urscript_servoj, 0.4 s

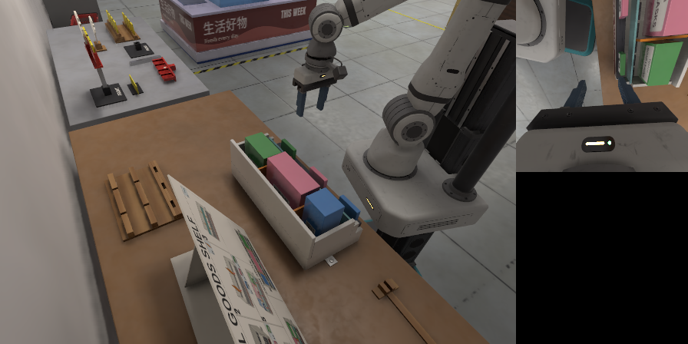R joints 14 -15 135 0 60 -122, 327 -68 206, 1 -1 -100, 95 32 1, 60. Torso joints 433. Base. Camera 630 627 665, -16 -71 -69, -98 20 2
servoj([0.2466, -0.2636, 2.3509, -0.0060, 1.0416, -2.1375])
rq_move(117)
set_torso([0.433])
set_base([0.000, 0.000, 0.0000])

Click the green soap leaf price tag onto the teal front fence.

halt
